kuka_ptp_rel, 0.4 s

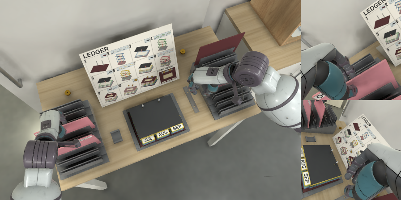R joints 100 41 -48 90 76 -82 -4, 834 -194 250, -1 -1 -100, 73 69 -1, 13, tips 21 41 153, 34 74 155, 9 74 154. L joints 92 48 -44 88 50 -74 27, 905 363 201, 13 0 -99, -99 0 -13, 13, tips 22 -42 153, 34 -75 155, 9 -75 154. Torso joints 426. Base. Camera 539 124 1114, 35 -13 -93, -36 -93 -1

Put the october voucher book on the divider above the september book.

R: GRIP(12.6)
L: PTP_REL {A1 -0.06, A2 0.02, A3 0.00, A4 0.05, A5 -0.03, A6 0.03, A7 0.03}
L: GRIP(0.0)
L: SET_thumb({thumb_x 1.3, thumb_y -10.9, thumb_z -1.0})
L: SET_index({index_x -4.0, index_y 11.7, index_z -2.9})
L: SET_middle({middle_x -3.0, middle_y 9.0, middle_z -2.0})
